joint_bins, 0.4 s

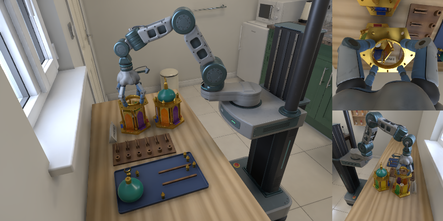R joints 20 -1 22 95 -1 63 -64, 598 -182 204, 0 1 -100, 69 73 1, 91, tips 0 -55 157, 56 0 157, 0 55 157, -54 0 157. Torso joints 583. Base. Camera 664 800 730, -20 -82 -54, -96 28 -7

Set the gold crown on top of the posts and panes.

137 132 149 113 130 121 119 121 128 128 128 128 128 128 128 128 128 128 128 128 128 128 128 128
